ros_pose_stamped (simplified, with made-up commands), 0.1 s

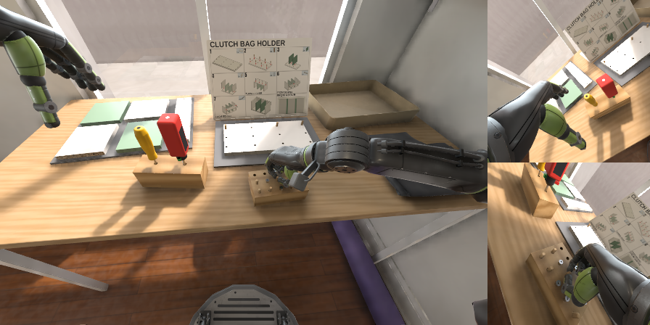R 414 -94 45, 5 5 -100, 76 65 7, 0, tips 17 35 105, 19 54 107, 7 43 72, -10 40 65, -22 39 58. L 382 280 306, 0 0 -100, -100 0 0, 96, tips 15 12 123, 21 -106 124, 4 -106 125, -13 -107 122, -28 -104 102. Base. Head 0 47. Camera 101 1 455, 68 0 -73, 0 -100 0
right_pose: {position: {x: 0.4145, y: -0.0942, z: 0.0454}, orientation: {x: 0.420, y: 0.907, z: 0.033, w: 0.014}}
right_gripper: {position: 0.0000}
right_thumb: {thumb_x: 0.0175, thumb_y: 0.0354, thumb_z: 0.1054}
right_index: {index_x: 0.0192, index_y: 0.0541, index_z: 0.1069}
right_middle: {middle_x: 0.0065, middle_y: 0.0434, middle_z: 0.0724}
right_ring: {ring_x: -0.0096, ring_y: 0.0403, ring_z: 0.0645}
right_little: {little_x: -0.0216, little_y: 0.0394, little_z: 0.0580}
left_pose: {position: {x: 0.3819, y: 0.2802, z: 0.3059}, orientation: {x: 0.707, y: -0.707, z: 0.000, w: 0.001}}
left_gripper: {position: 0.0960}
left_thumb: {thumb_x: 0.0150, thumb_y: 0.0120, thumb_z: 0.1231}
left_index: {index_x: 0.0211, index_y: -0.1057, index_z: 0.1242}
left_middle: {middle_x: 0.0040, middle_y: -0.1062, middle_z: 0.1253}
left_ring: {ring_x: -0.0125, ring_y: -0.1069, ring_z: 0.1215}
left_little: {little_x: -0.0281, little_y: -0.1044, little_z: 0.1022}
base: {forward: 0.0000, left: 0.0000, turn_left: 0.000}
head: {pan: 0.001, tilt: 0.823}

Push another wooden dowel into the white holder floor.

right_pose: {position: {x: 0.4142, y: -0.0948, z: 0.0505}, orientation: {x: 0.420, y: 0.907, z: 0.034, w: 0.014}}
right_thumb: {thumb_x: 0.0182, thumb_y: 0.0416, thumb_z: 0.1026}
right_index: {index_x: 0.0202, index_y: 0.0481, index_z: 0.1039}
right_middle: {middle_x: 0.0065, middle_y: 0.0434, middle_z: 0.0694}
right_ring: {ring_x: -0.0096, ring_y: 0.0403, ring_z: 0.0615}
right_little: {little_x: -0.0204, little_y: 0.0393, little_z: 0.0561}
left_pose: {position: {x: 0.3819, y: 0.2802, z: 0.3059}, orientation: {x: 0.707, y: -0.707, z: 0.001, w: 0.001}}
base: {forward: 0.0001, left: 0.0000, turn_left: 0.000}
head: {pan: -0.001, tilt: 0.822}
